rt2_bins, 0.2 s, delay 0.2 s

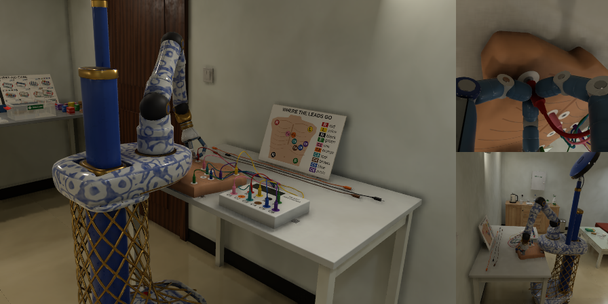R 384 122 60, 6 -42 -91, 11 -90 42, 8, tips 0 -9 129, 12 6 131, -12 5 132. Base. Camera -810 -1226 614, 69 67 -28, 70 -71 3

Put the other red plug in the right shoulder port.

0 128 128 128 128 128 128 229 128 127 128 129 128 128 127 129 128 128 128 128
